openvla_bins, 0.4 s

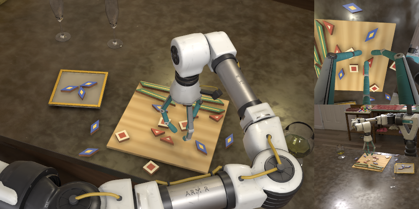R 73 76 1240, -1 69 72, -71 50 -49, 31, tips 0 -22 200, 19 11 199, -19 11 200. Base. Camera 1820, 0 -70 -72

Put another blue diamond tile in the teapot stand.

154 144 123 129 151 150 45 128 128 128 128 128 128 128 128 128 128 128 128
